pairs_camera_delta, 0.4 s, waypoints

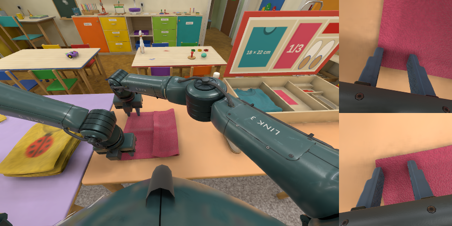R -176 2 600, -2 55 83, 100 -4 5, 36. L -163 149 453, -1 58 82, 100 -5 5, 36. Base. Head -3 45. Camera 445, 0 -71 -71

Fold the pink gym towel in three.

R: position x=+0 y=+3 z=+4 | L: position x=+0 y=+2 z=+5 | base forward=+0 left=+0 turn_left=+0.0 | head pan=+0.1 tilt=+0.0
